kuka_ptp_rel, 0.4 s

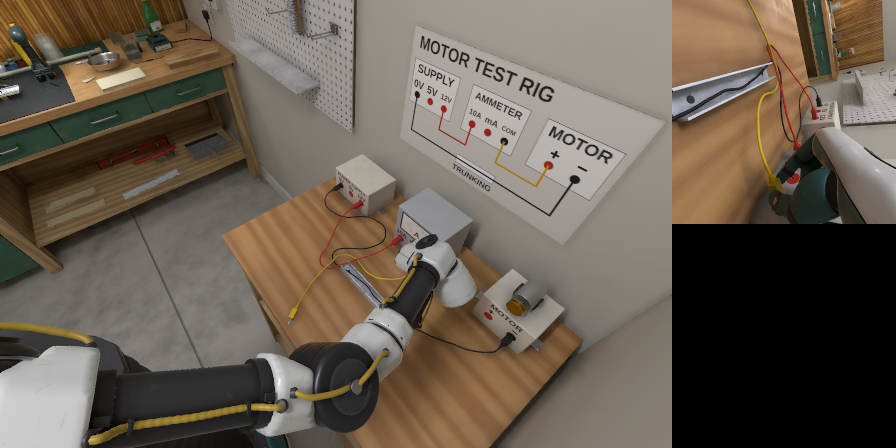R joints 18 52 50 94 -53 -114, 459 -624 51, 46 -33 -83, 60 80 2, 2, tips 15 34 124, 16 58 126, 7 44 63, -10 43 57, -21 42 52. Torso joints 441. Base. Camera -12 -478 767, 64 7 -76, 8 -100 -3

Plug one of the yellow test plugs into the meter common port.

PTP_REL {A1 8.85, A2 -2.02, A3 -10.69, A4 -2.84, A5 -3.55, A6 -6.04}
GRIP(0.5)
SET_little({little_x -0.5, little_y -1.1, little_z 1.1})
